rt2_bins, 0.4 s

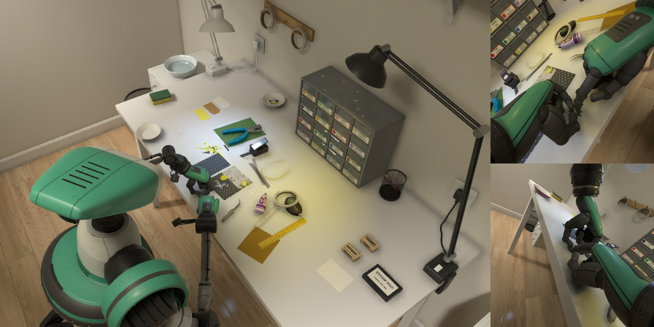R 432 207 -15, 17 34 -92, 51 77 38, 0, tips 32 78 94, 29 109 121, 5 40 64, -10 37 59, -22 37 54. L 460 277 -3, -6 -9 -99, -88 47 1, 0, tips 18 -35 105, 19 -55 107, 6 -44 67, -10 -40 60, -21 -40 54. Camera -10 -714 1280, 39 58 -72, 83 -56 0

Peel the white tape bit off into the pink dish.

0 128 128 128 128 128 128 255 128 128 128 128 128 128 128 128 128 128 128 128 128 128 128 129 129 132 128 128 128 255 128 128 128 128 129 128 128 127 127 128 127 128 128 128 127
